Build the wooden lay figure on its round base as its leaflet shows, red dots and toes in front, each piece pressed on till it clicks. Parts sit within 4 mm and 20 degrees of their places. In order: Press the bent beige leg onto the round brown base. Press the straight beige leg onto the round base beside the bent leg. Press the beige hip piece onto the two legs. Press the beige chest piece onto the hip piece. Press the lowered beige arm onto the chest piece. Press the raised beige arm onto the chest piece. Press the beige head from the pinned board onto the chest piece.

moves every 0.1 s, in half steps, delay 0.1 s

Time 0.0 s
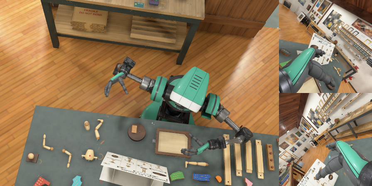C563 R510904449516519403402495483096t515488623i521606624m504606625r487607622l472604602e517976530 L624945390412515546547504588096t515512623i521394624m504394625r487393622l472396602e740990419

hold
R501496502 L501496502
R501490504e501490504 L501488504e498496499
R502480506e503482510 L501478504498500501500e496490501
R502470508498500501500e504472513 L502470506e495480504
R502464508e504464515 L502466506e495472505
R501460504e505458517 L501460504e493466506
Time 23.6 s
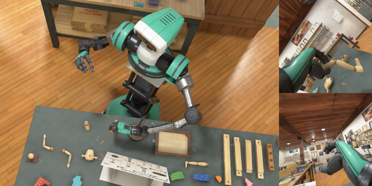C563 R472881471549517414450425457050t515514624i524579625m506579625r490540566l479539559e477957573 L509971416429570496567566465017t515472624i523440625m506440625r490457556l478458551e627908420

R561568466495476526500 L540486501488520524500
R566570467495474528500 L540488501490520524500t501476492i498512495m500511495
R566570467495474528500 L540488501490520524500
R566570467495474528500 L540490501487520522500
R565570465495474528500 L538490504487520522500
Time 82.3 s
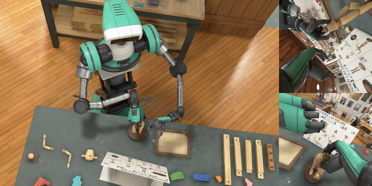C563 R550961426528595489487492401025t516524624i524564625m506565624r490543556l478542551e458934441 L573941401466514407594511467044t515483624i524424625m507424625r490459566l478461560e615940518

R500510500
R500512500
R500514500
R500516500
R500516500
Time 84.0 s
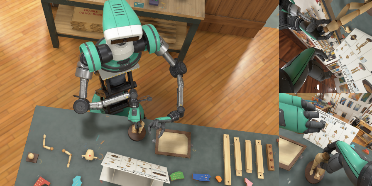C563 R550961426529595488487492401028t516523624i525565626m506566625r490543556l478542551e457935441 L573941400466514407594511467044t515483624i524424625m507424625r490459566l478461560e615940518

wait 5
Rt500516496i498491498m500493498
Rt500504500i500498500m500498500
Rt500499500i500501500m500501500
R500500500t500499500i500501500m500502500
Rt500499500i500502500m500502500
Rt500498500i500502500m500502500
Rt500494500i500509500m500507500r500499502l500499501
Rt500489500i500514500m500513500r500500504l501498505
Rt500491500r500499503l500499504
Rt499496500i499507500r500498506l501498504
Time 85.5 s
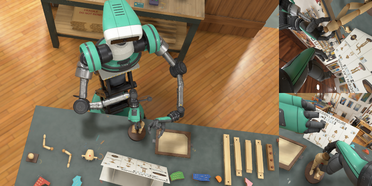C563 R550961426529595488487492401051t516513624i524579626m506579625r490542559l479540554e457935441 L573941400466514407594511467044t515483624i524424625m507424625r490459566l478461560e615940518

Rl500499504
Rr500500503l501499504
Rr500500502l500500503
Rr500500502
hold
hold
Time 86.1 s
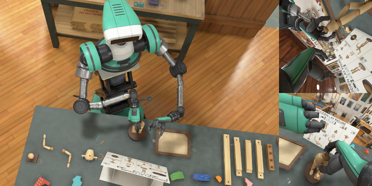C563 R550961426529595488487492401054t515512624i523581626m506581625r490541565l478539559e457935441 L573941400466514407594511467044t515483624i524424625m507424625r490459566l478461560e615940518

R498472501502500501500t500496500i500503500m500504500r500500501
R496444501t500491500i500509500m500510500
R496426501501496502500t500486500i500514500m500514500
R494428502500490500500t500487500i500512500m500512500
R490452501502480499500
R485484498502470499500e448484498
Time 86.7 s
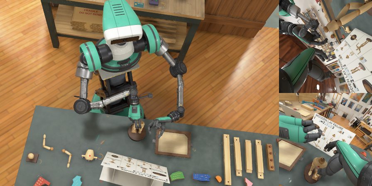C563 R549946426529595491492493401083t515498624i524596626m506596625r490540566l478539559e457930438 L573941400466514407594511467044t515483624i524424625m507424625r490459566l478461560e615940518

R482502497501464498500e433488504
R480506495503462497500e430490509
R480506495503462497500e431490513
R482506495501462498500
R481506493502462499500
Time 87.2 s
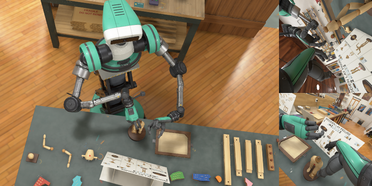C563 R545947426531595503524495403086t515496624i524597626m506597625r490540566l478539559e440927441 L573941400466514407594511467044t515483624i524424625m507424625r490459566l478461560e615940518

R479508491502462499500
R476506490502462499500
R474508489500462500500
R473508485500462500500
R473510485500464500500
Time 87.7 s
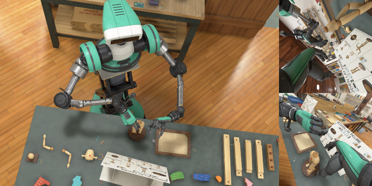C563 R539949423528595514556496417086t515496624i524597626m506597625r490540566l478539559e427923445 L573941400466514407594511467044t515483624i524424625m507424625r490459566l478461560e615940518

R472510481500464500500
R469512479498462501500
R465512479499462502500
R464514477497462503500
R461514473497462503500
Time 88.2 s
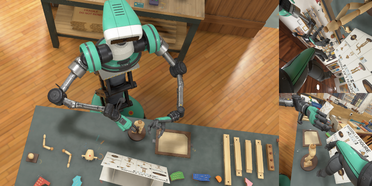C563 R530952419520596521580496440086t515496624i524597626m506597625r490540566l478539559e420919448 L573941400466514407594511467044t515483624i524424625m507424625r490459566l478461560e615940518

R458516470497462503500
R456518469495464504500
R454522467493464504500
R451524464493462504500
R448526461491462505500e505498495
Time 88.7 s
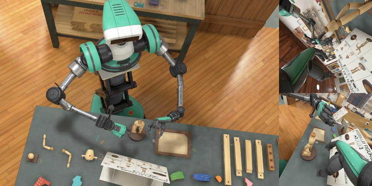C563 R519958410510597522595497470086t515496624i524597626m506597625r490540566l478539559e420919449 L573941400466514407594511467044t515483624i524424625m507424625r490459566l478461560e615940518

R443530458491464505500
R438532455489464505500
R435536454487464506500
R430542451485464506500
R428546449485466506500
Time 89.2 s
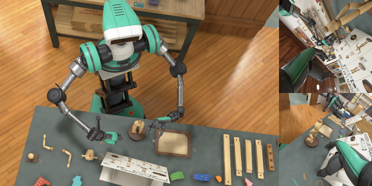C563 R502966398500599514600500503086t515496624i524597626m506597625r490540566l478539559e421920448 L573941400466514407594511467044t515483624i524424625m507424625r490459566l478461560e616940518

R426550450485466506500
R425552452485466504500
R426556456485466504500
R427562460483466505500
R428564466484468502500
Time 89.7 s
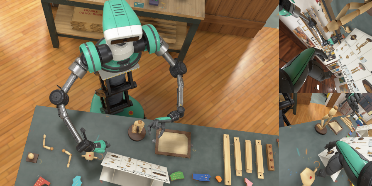C563 R482980386494600500594506533086t515496624i524597626m506597625r490540566l478539559e426923446 L573941400466514407594511467044t515483624i524424625m507424625r490459566l478461560e616940518

R444554476488474501500
R461538486492480502500
R482520495
R494506500
R501500502498500501500
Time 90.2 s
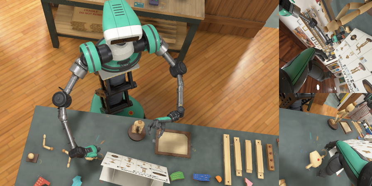C563 R472991381493599492587510549086t515496624i524597626m506597625r490540566l478539559e428925445 L573941400466514407594511467044t515483624i524424625m507424625r490459566l478461560e616940518

hold
hold
R498518499e505498496
R495538497
R493554498
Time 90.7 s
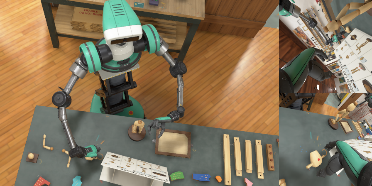C563 R471993381493599491587510549086t515496624i524597626m506597625r490540566l478539559e429926445 L573941400466514407594511467044t515483624i524424625m507424625r490459566l478461560e616940518

R494562500498500499500
R496554499
R498538499
R500518500
R500506500
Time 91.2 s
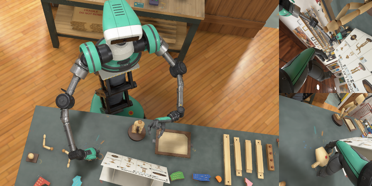C563 R470999380494599490587510549086t515496624i524597626m506597625r490540566l478539559e433930445 L573941400466514407594511467044t515483624i524424625m507424625r490459566l478461560e615940518

hold
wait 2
R502500499
R502502499
R502504499
R502506501
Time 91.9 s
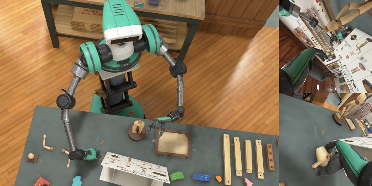C563 R470999380494599490587510548086t515496624i524597626m506597625r490540566l478539559e434930445 L573941400466514407594511467044t515483624i524424625m507424625r490459566l478461560e615940518

R501506502
R500506500
R500506500
R500500500
hold
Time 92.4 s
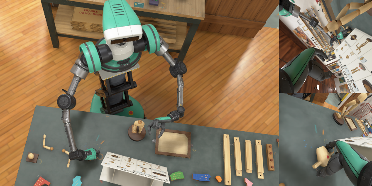C563 R470999380494599490587510549086t515496624i524597626m506597625r490540566l478539559e435931445 L573941401466514407594511467044t515483624i524424625m507424625r490459566l478461560e615940518

hold
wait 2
Ri500501499
Rt500503500i500499499m500497500
Rt500505500i500496500m500495500
R500498500t500505500i500494500
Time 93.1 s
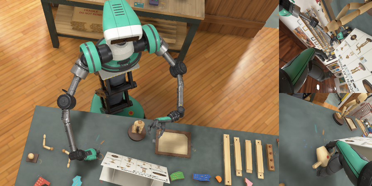C563 R470999380494599490587510549082t515499624i524596625m506595625r490540566l478539559e434931445 L573941400466514407594511467044t515483624i524424625m507424625r490459566l478461560e615940518

Rt500505500i500494500m500495500
Rt500505500i500494500m500495500
Rt500505500i500494500m500495500
Rt500505500i500494500m500495500
Rt500505500i500494500m500495500
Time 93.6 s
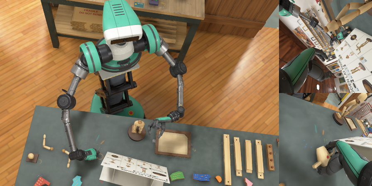C563 R470999380494599490587510548066t515506624i524586625m506587625r490540566l478539559e434931445 L573941400466514407594511467044t515483624i524424625m507424625r490459566l478461560e615940518

Rt500504500i500494500m500495500
Rt500504500i500495500m500495500
Rt500499500i500500501m500495500
Ri500501500m500495500
Rm500495500
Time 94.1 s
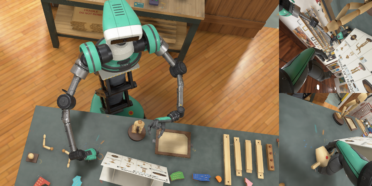C563 R470999380494599490587510548059t515507624i524583626m506580625r490540566l478539559e434931445 L573941400466514407594511467044t515483624i524424625m507424625r490459566l478461560e615940518

Rt501510500i500496500m500498500r500500499
Rt501518498i499491499m500495498r500500497l501500498
Rt502525497i499488499m500491497
Ri499487499m500490497r500500497l501500497
Rt501524496i499485498m500488497r500500497
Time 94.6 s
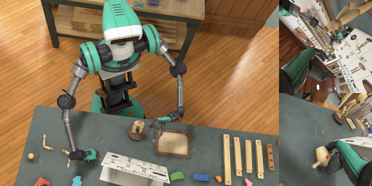C563 R470999380494599490587510548054t515511624i523582625m506577625r490540563l479539557e434931445 L573941400466514407594511467044t515483624i524424625m507424625r490459566l478461560e615940518

Rl501500498
Rt501524497r500500497l500500498
hold
R500492500r499500497l500500498
R500484500
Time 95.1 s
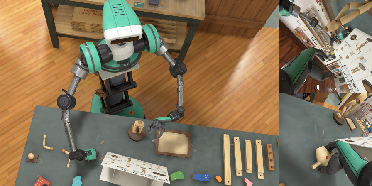C563 R470999380494599490587510549053t514511624i523581625m506577625r490540559l479539554e434930445 L573941400466514407594511467044t515483624i524424625m507424625r490459566l478461560e615940518

R500476500r500501498l500501498
R501472502
R498470501
R500470500t502525496m499490498r499501499l500501499
R500480500
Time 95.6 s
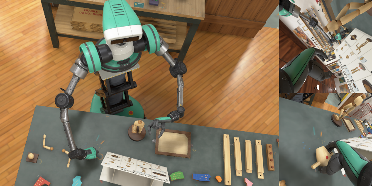C563 R470999380494599490587510548053t514511624i523581625m506577625r490541557l479540552e431928445 L573941400466514407594511467044t515483624i524424625m507424625r490459566l478461560e615940518

hold
Ri500487499r500501499l500501499
hold
R502496501
R509480502492498500500
R517462502482496503500
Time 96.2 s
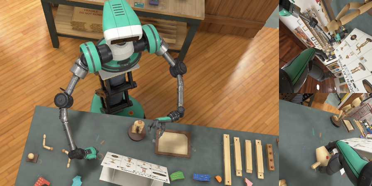C563 R471999380494599490587511549053t514511624i524581625m506577625r490542556l478542551e429927446 L573941400466514407594511467044t515483624i524424625m507424625r490459566l478461560e615940518

R527444507472496504500
R537434513466496503500
R545428519464494504500
R548430522464494504500
R551430527465496501500
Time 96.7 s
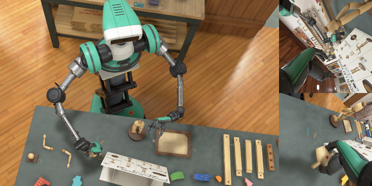C563 R480983382491592462584527547053t514511624i524581625m506577625r490542556l478542551e416920452 L573941400466514407594511467044t515483624i524424625m507424625r490459566l478461560e615940518

R554432531465496501500
R555434534463496502500
R558434538463496502500
R561436541465496501500
R564438543465496501500
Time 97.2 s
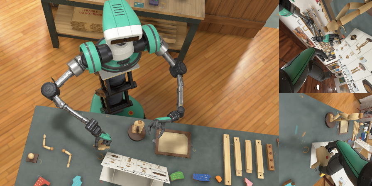C563 R494965389491575434582543538053t514511624i524581625m506577625r490542556l478542551e411915455 L573941400466514407594511467044t515483624i524424625m507424625r490459566l478461560e615940518

R564440544463496502500e513498488
R567442546463496502500
R570444549463496502500
R570446551463498502500
R573448552463498500500t503524497r500501500
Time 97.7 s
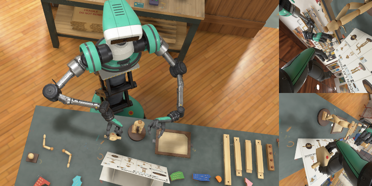C563 R512949400493549413580555525053t514511624i524581625m506577625r490542556l478542551e418919450 L573941400466514407594511467044t515483624i524424625m507424625r490459566l478461560e615940518

R575454552463498500500
R575458554463498500500
R578462555463498500500
R580470555465500499500
R579480553465500499500
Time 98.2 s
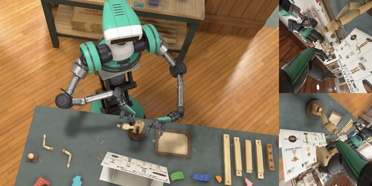C563 R532937414495518402580560507053t515511624i524581625m506577625r490543556l478542551e440930442 L573941400466514407594511467044t515483624i524424625m507424625r490459566l478461560e615940518

R580494550463502500500
R577506547462502498500
R563516534470500496500
R543522521481500497500e547512504
R519516509489500499500
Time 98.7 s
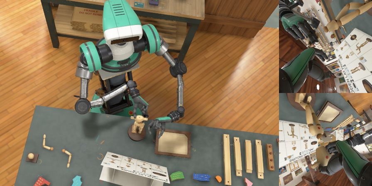C563 R550936425493488401581557488053t516511624i524581625m506577625r490543556l478542551e462936441 L573941400466514407594511467044t515483624i524424625m507424625r490459566l478461560e616940518

R505506503
hold
hold
R498502501
R499506502501500502500
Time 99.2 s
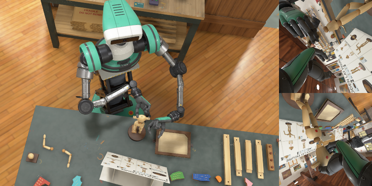C563 R552937426493485401581557486053t516511624i524581625m506577625r490543556l478542551e463937442 L573941400466514407594511467044t515483624i524424625m507424625r490459566l478461560e616940518

R499508502
R501508502t501524496
R500506500500502500500
hold
hold
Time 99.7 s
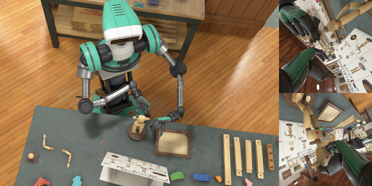C563 R552939426493485401581557485053t515511624i524581625m506577625r490543556l478542551e463937442 L573941400466514407594511467044t515483624i524424625m507424625r490459566l478461560e616940518

hold
hold
R496500501502498501500
R497502503
R498502501502500499500
R500504500
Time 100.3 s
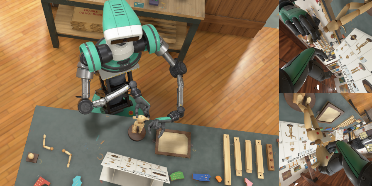C563 R551940426493487401581558487053t515511624i524581625m506577625r490543556l478542551e462937442 L573941400466514407594511467044t515483624i524424625m507424625r490459566l478461560e616940518

R500504500
R501504502
R500504500
R500504500
hold
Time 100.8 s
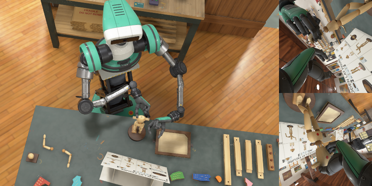C563 R551941426493487401581558487053t515511624i524581625m506577625r490543556l478542551e462938442 L573941400466514407594511467044t515483624i524424625m507424625r490459566l478461560e616940518

hold
hold
L496494507509498502500
L492490515519496501500
R499500502 L489486520527494501500
L489484522532494502500
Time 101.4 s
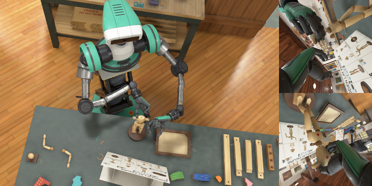C563 R551941426493487401581557487053t515511624i524581625m506577625r490543556l478542551e462938442 L572940403468524408595515471044t515483624i524424625m507424625r490459566l478461560e619937520

L488482524534494503500
L488482524537494504500
R498502501 L487482522536494502500
L487482520536494502500
L487482522536494502500
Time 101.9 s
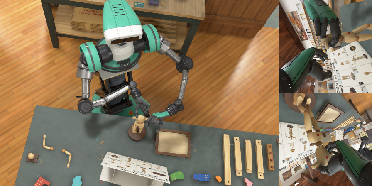C563 R551942426493487401581557487053t515511624i524582625m506577625r490543556l478542551e462938442 L569936409472551419595525483044t515483624i524424625m507424625r490459566l478461560e625926521

L487482522536494502500
R500500500 L487482520536494502500
L487484520534492503500
R498500501 L487484520534492503500
L489484520536494502500
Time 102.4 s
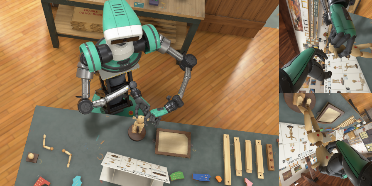C563 R551942426493487401581557487053t515511624i524582625m506577625r490543556l478542551e462938442 L565933415475573437595531498044t515483624i524424625m507424625r490459566l478461560e628917519

R498502501 L489486520536494502500
L487486520536494502500
L486488518534494503500
L486488518534494503500
R501500502 L486492518536494502500
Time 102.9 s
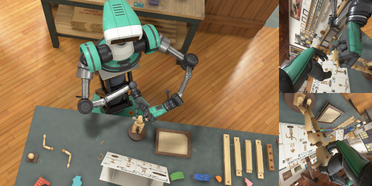C563 R551942426493487401581557487053t515511624i524582625m506577625r490543556l478542551e462938442 L562930421475589462594531513044t515483624i524424625m507424625r490459566l478461560e627910515

L489494520535494501500
R498502501498500501500 L487500520535494501500
L488504518534494503500
L489510513528494503500
L493510510519496501500
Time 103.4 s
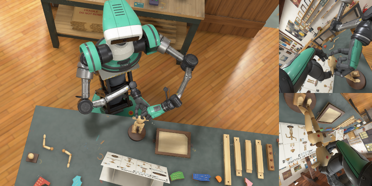C563 R551942426493486401581557486053t515511624i524582625m506577625r490543556l478542551e462938443 L559931426475596489592527527044t515483624i524424625m507424625r490459566l478461560e625906511

L496508507
hold
L500500500500500500500
L500498500
hold
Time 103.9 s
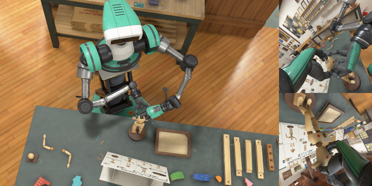C563 R551942426493486401581557486053t515511624i524582625m506577625r490543556l478542551e462938443 L559932427475597493592526529044t515483624i524424625m507424625r490459566l478461560e625906511

hold
hold
R499498502 L498500501
hold
R498498501
L498498501
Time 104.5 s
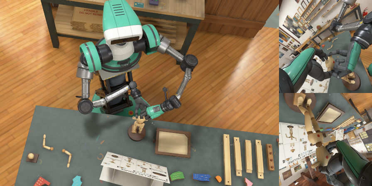C563 R551942426493486401581557486053t515511624i524582625m506577625r490543556l478542551e462938443 L559932427475596493592526529044t515483624i524424625m507424625r490459566l478461560e625906511

hold
L498500501
R498500501 L498502501
Rt500523496m500490498 L498506501
R498502501 L500506500
L501506502
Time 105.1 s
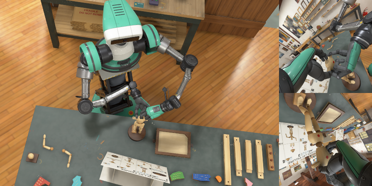C563 R551942426493486401581557486053t515512624i524582625m506577625r490543556l478542551e462938443 L559933427475596493592526529044t515483624i524424625m507424625r490459566l478461560e625906510

R499502502 L501506502
R499502502 L498506501
R499504502 L498504501
L498504501
R498504501 L500506500
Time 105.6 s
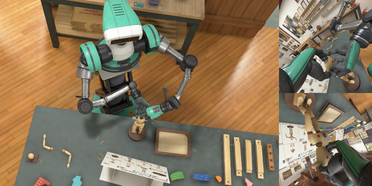C563 R551943426493486401581557486053t515511624i524582625m506577625r490543556l478542551e462938443 L559934427475596493592526529044t515483624i524424625m507424625r490459566l478461560e625907511

L500508500i499500500
R498504501 L500508500
L500510500i499500501
L499512498m500500501
L499514498
